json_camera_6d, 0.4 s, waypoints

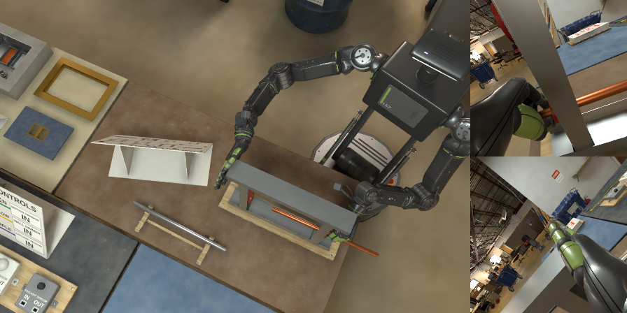R 39 67 1431, 47 82 -33, -88 44 -17, 30, tips 56 104 74, 27 144 97, 4 154 102, -17 145 97, -39 121 88. L 349 298 1605, -39 55 74, 31 -68 66, 0, tips 16 -41 122, 20 -52 126, 6 -45 63, -10 -43 56, -22 -42 51. Base. Camera 1710, 0 -37 -93
{"right": {"position": [0.039, 0.067, 1.431], "rotation": [-0.003, -0.372, -0.928, -0.883, 0.437, -0.173], "gripper": 0.030, "thumb": [0.056, 0.104, 0.074], "index": [0.027, 0.144, 0.097], "middle": [0.004, 0.154, 0.102], "ring": [-0.017, 0.145, 0.097], "little": [-0.039, 0.121, 0.088]}, "left": {"position": [0.349, 0.298, 1.605], "rotation": [-0.868, -0.487, -0.093, 0.312, -0.682, 0.662], "gripper": 0.000, "thumb": [0.016, -0.041, 0.122], "index": [0.020, -0.052, 0.126], "middle": [0.006, -0.045, 0.063], "ring": [-0.010, -0.043, 0.056], "little": [-0.022, -0.042, 0.051]}, "base": [0.000, 0.000, 0.000]}

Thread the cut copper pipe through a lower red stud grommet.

{"right": {"position": [0.039, 0.067, 1.431], "rotation": [-0.002, -0.372, -0.928, -0.883, 0.437, -0.173], "gripper": 0.030, "thumb": [0.056, 0.104, 0.074], "index": [0.027, 0.144, 0.097], "middle": [0.004, 0.154, 0.102], "ring": [-0.017, 0.145, 0.097], "little": [-0.040, 0.122, 0.085]}, "left": {"position": [0.348, 0.297, 1.605], "rotation": [-0.866, -0.490, -0.095, 0.313, -0.681, 0.662], "gripper": 0.012, "thumb": [0.015, -0.021, 0.123], "index": [0.015, -0.072, 0.125], "middle": [0.006, -0.043, 0.066], "ring": [-0.010, -0.041, 0.060], "little": [-0.022, -0.040, 0.055]}, "base": [0.000, 0.000, 0.000]}
